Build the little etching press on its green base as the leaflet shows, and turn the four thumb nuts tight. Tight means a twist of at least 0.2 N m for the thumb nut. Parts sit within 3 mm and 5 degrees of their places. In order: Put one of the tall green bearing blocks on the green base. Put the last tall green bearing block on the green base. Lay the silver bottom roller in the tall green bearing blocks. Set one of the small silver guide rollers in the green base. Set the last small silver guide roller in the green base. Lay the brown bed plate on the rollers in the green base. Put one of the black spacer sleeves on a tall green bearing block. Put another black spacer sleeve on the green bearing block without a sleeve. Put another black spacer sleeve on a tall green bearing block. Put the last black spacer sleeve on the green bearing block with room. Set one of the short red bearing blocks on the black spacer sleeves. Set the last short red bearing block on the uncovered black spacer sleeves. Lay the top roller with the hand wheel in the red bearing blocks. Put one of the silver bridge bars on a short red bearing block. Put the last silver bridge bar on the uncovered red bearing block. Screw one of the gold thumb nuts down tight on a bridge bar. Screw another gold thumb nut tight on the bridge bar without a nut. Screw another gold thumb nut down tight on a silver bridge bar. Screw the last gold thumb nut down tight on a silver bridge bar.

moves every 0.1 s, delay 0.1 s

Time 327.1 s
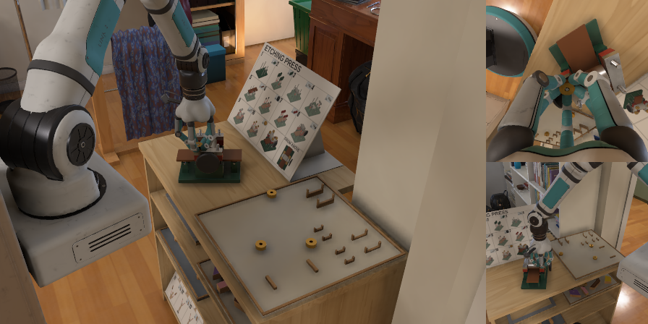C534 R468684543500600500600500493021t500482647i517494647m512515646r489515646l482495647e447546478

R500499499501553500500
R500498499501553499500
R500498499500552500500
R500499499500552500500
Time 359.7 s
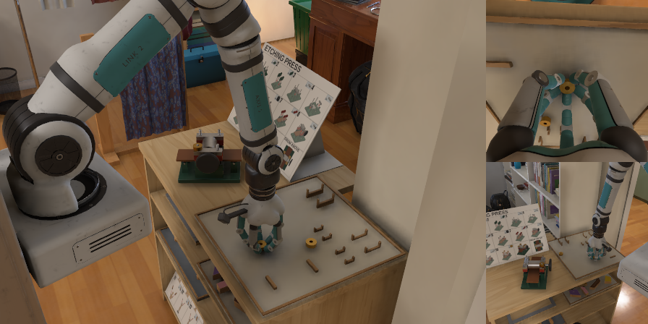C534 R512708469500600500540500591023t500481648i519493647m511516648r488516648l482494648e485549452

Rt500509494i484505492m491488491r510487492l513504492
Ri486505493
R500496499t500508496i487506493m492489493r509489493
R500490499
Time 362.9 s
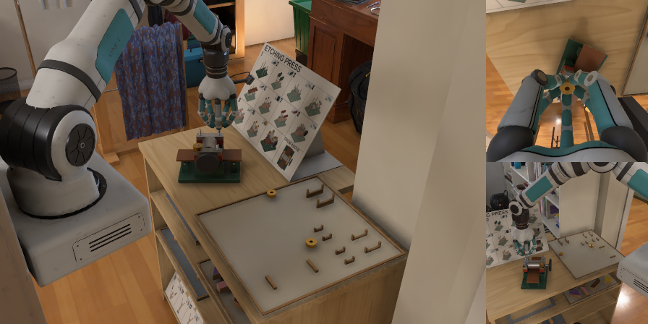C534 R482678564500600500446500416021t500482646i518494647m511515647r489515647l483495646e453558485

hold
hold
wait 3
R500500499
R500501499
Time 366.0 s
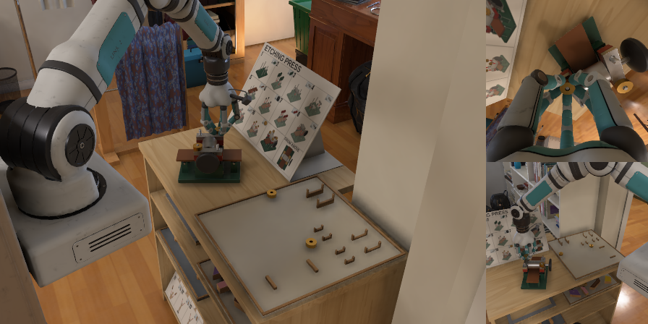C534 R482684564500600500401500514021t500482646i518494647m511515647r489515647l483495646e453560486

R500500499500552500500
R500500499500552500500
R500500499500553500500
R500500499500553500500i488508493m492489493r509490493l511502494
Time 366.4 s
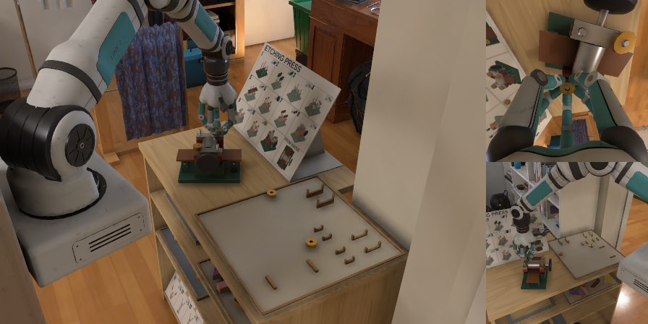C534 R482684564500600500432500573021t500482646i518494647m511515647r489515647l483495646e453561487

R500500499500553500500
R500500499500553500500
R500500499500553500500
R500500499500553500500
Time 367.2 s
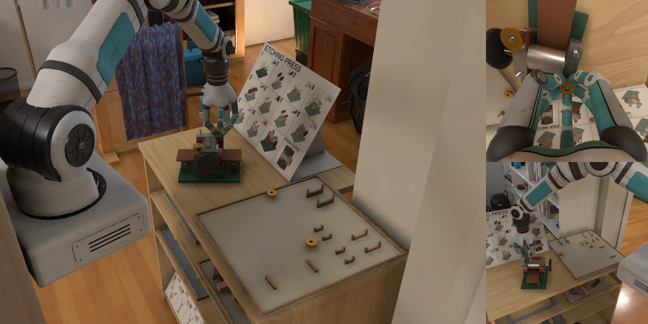C534 R482684564500600500578500562021t500481646i518494647m511515646r489515647l483495646e453561487

R500500499500553500500
R500500499500553500500
R500500499500553500500
R500500499500553500500
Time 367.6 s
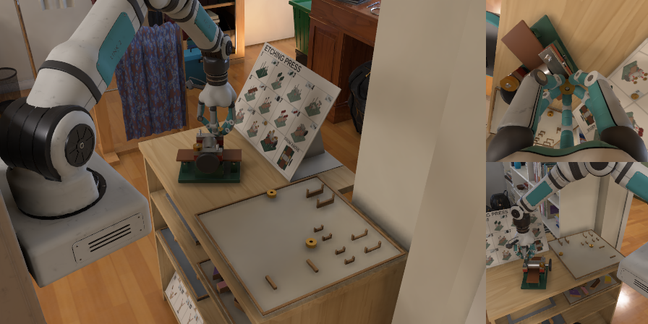C534 R482684564500600500600500498021t500481646i518494647m511515646r489515647l483495646e453561487

R500500499500553500500
R500500499500553500500
R501500499500552500500
R501500499500552500500
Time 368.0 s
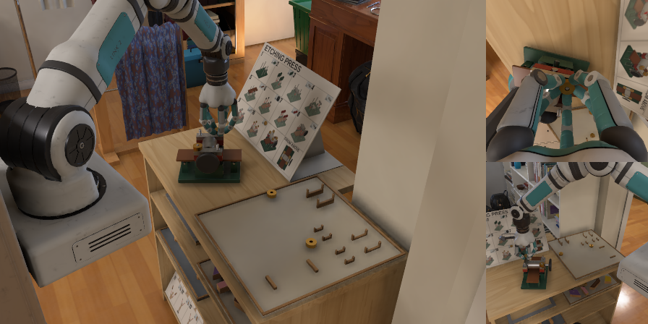C534 R482684564500600500563500422021t500481646i518494647m511515646r489515647l483495646e453561487

R501500499500553500500
R500500499500553500500
R500500499500539499500
R500499499500518499500
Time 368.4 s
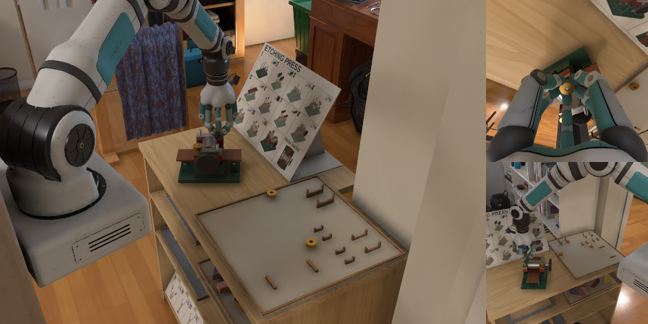C534 R482684564500600500500500400021t500482645i518494647m511515646r489515647l483495646e453561487

R501499499501505500500
hold
R500499499500500500500
hold
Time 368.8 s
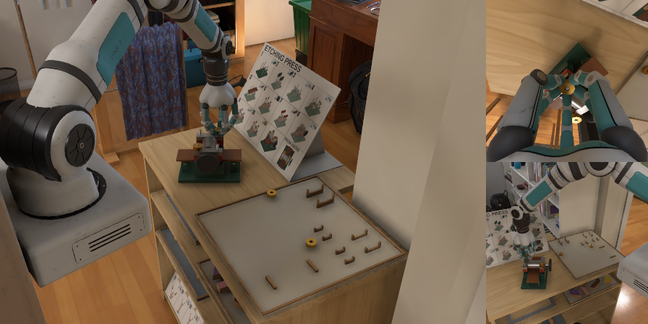C534 R482684564500600500483500401021t500482645i518494647m511515646r489515647l483495646e453561487

hold
hold
hold
Rt500507497i489508494m492489493r509489493l512502494
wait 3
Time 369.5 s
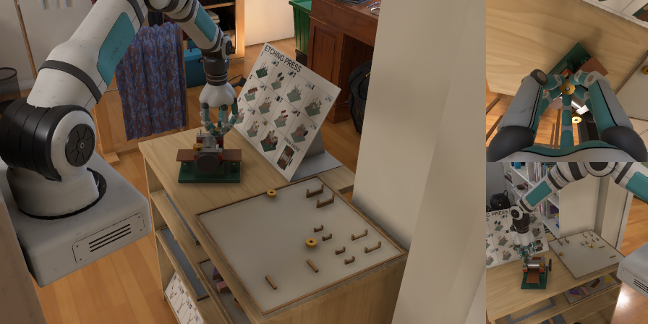C534 R482684564500600499483499401021t500482646i518495647m510515646r489515647l483495646e453561487

R500499499500499500500t500505498i492505496m495493496r506493496l508501497
R501500498500498500500t500501499i498501499m499498499r502498499l502500499
R501500498501496500500t500499500i501500500m501500500r500501500l499500500
R501500498501491500500m501500500
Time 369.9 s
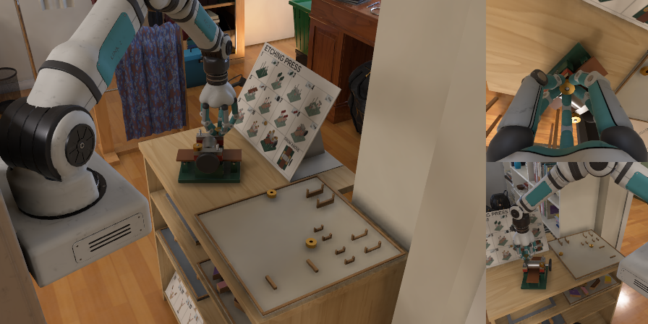C534 R482684564500600500487500401023t500481646i518494647m511516647r488516647l482494647e453561487

R500500499500474500500t500499500i501500500m501500500r500501500
R500500499500457500500t500499500i501500500m501501500l499500500
R500499499500449500500t500497499i503499499m502502499r498502499l498499499
R500498498500447500500i503499500m502502499l497500499
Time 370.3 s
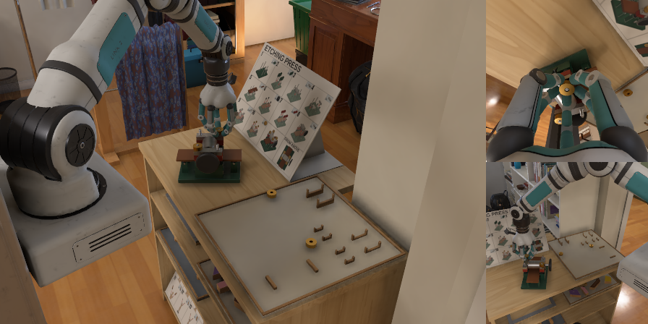C534 R482684564500600500530500405026t500479646i519494647m512517647r487517647l480493647e453561487

R500498498500447500500t500499500
R500499498500447500500i502499500r499502500l498500500
R500499499500447500500t500500501
R499499499500448500500t500499500r500501500
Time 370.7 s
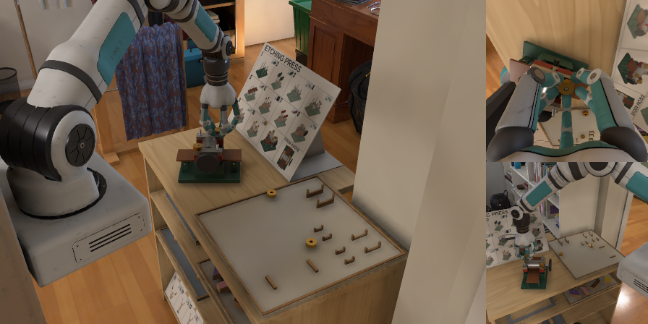C534 R483684564500600500593500463031t500478646i522493646m514519646r485519647l478493646e453561487

R499498499500448500500t500499500
R500498498500447500500
R500499498500447500500
R500499499500447500500
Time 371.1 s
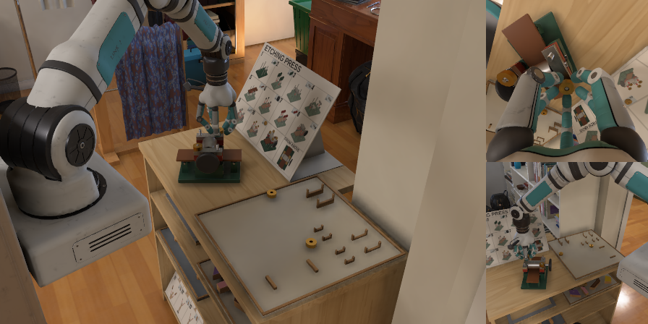C534 R482684564500600500596500529031t500477646i523493646m514519646r486520647l478493646e453561487

R500499499500447500500
R500499499500448501500
R500499499500448501500
R500498499500447500500
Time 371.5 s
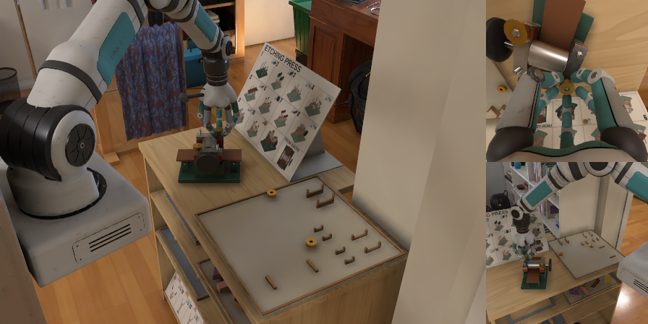C534 R482684564500600500539500592031t500477646i523493646m514519646r486520647l478493646e453561487

R500498498500447500500
R500498498500447500500
R500499499500448500500
R500499499501448500500
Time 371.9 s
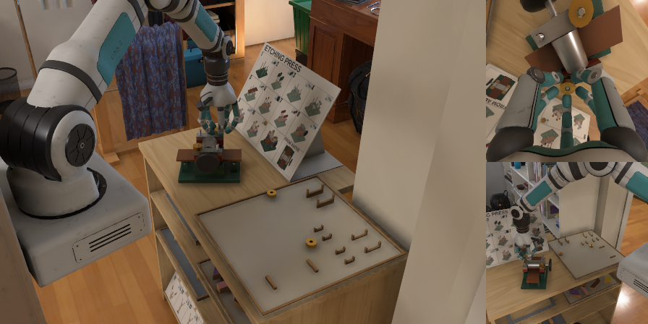C534 R483684564500600500472500596031t500477646i523493646m514519646r486520647l478493646e453561487

R499499499501447500500
R500498498500447500500
R500499498500447500500
R500499499500447500500
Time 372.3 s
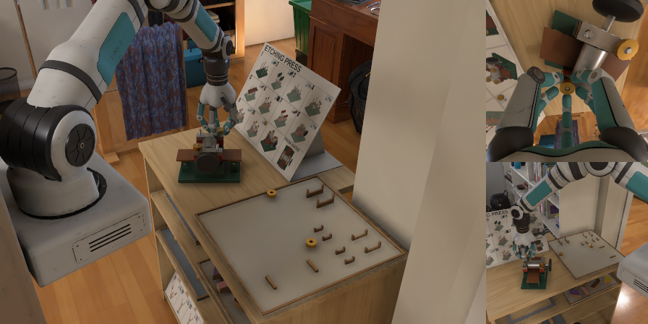C534 R482684564500600500413500549031t500477646i523493646m514519646r486520647l478493646e453561487

R500499499500448500500
R500498499500448500500
R500499498501447500500
R499499498501447500500
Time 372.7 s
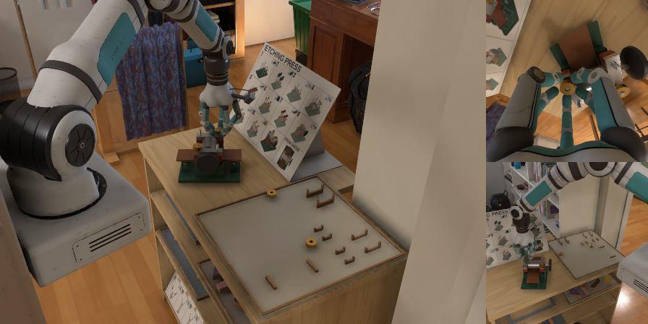C534 R482684564500600500407500464031t500477646i523493646m514519646r486520647l478493646e453561487

R500498499500447500500
R500498499500452500500
R500499499500471500500
hold
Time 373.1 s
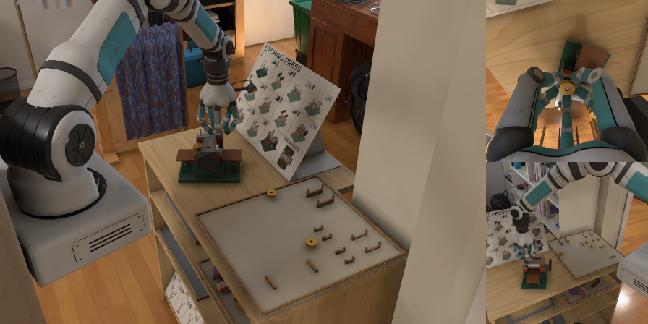C534 R482684564500600499446499416031t500477646i523493646m514519646r486520647l478493646e453561487

hold
Rt500499500
R500499498501503500500t500502500i497501500m498497500r502497500l503500500
R500499498501509500500t500504500i496501500r503496500l504501500
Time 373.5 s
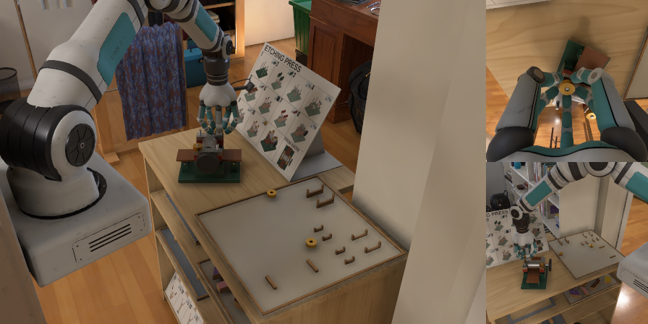C534 R482684564500600499447499415032t500476646i523493646m514519646r486520647l478493646e453561487

R500498498500526500500i496501500m498496500
R500498499500543500500t500504501i495501500m498496500r503496500l504501500
R500499499500551500500t500504500i496501500m497496500r500499499l504501500
R500499499500552500500t500504500i495502500m499500500r500499499l500499500
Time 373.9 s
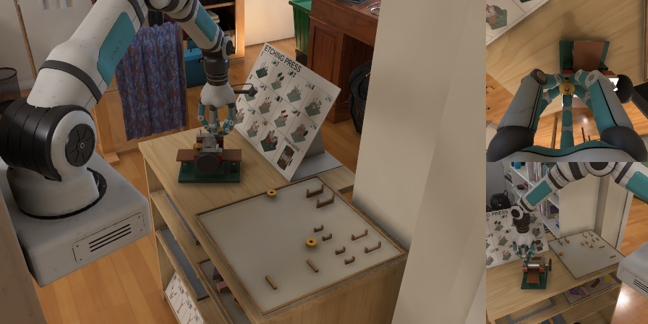C534 R482684564500600500410500456024t500481647i518493647m512515647r488517648l481494647e453561487

R500499499500553500500t500502499i497502498m497498498r503495498l503501499
R499500499500553500500t500504497i493503495m494493495r506491496l508502496
R499500499500553500500t500507495i489505492m491489492r509488493l512504493
R500499499500553500500t500508496i488505493l512504493
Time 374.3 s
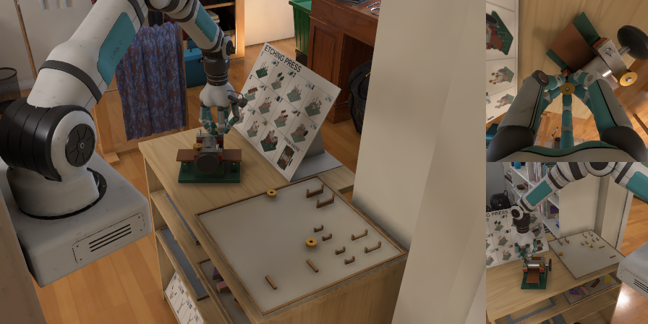C534 R482684564500600500405500532021t500482646i517493646m512514646r489516647l482494646e453561487

R500499499500553500500i488506494m491491494
R500498499500553500500r508490494l511503495
R500498499500553500500
R500499499500553500500i488507493
